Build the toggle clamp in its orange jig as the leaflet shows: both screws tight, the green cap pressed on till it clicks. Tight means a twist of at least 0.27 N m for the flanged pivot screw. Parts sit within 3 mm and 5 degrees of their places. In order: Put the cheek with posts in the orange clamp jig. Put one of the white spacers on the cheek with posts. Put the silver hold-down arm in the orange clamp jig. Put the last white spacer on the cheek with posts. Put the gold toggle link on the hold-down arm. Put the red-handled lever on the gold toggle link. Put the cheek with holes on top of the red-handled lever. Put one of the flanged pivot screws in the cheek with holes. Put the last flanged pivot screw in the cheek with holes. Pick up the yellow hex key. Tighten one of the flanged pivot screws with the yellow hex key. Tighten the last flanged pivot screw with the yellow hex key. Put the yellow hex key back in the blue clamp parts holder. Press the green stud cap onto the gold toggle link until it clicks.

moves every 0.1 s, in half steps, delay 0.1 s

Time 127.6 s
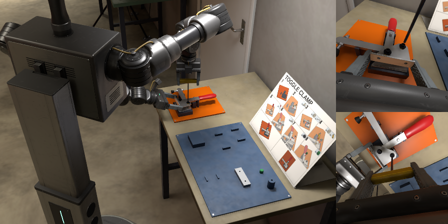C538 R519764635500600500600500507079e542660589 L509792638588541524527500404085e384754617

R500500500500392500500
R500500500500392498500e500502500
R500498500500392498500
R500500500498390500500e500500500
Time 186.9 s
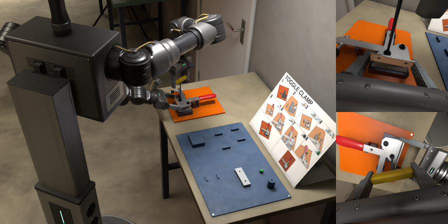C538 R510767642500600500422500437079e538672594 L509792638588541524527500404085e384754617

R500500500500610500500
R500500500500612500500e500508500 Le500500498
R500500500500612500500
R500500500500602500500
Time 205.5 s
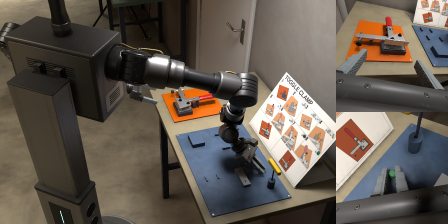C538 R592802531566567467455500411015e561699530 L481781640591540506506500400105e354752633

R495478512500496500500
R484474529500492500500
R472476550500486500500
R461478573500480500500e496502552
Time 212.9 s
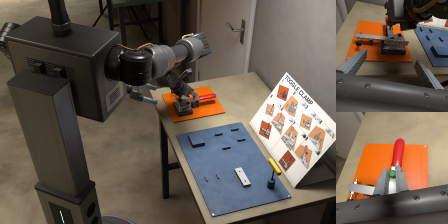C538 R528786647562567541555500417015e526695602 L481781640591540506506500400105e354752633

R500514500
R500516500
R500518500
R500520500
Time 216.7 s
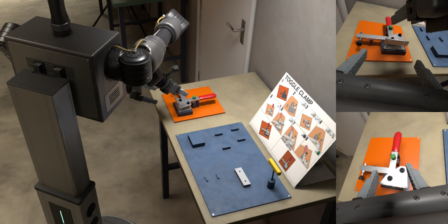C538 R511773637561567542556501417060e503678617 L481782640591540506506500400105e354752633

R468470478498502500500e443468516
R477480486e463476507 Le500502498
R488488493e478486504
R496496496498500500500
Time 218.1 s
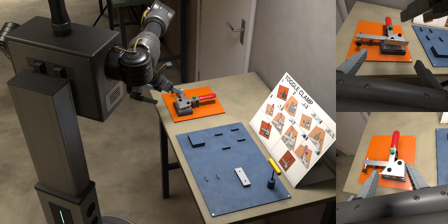C538 R505767632561568541555500417060e488670621 L481781640591540506506500400105e354752633

done
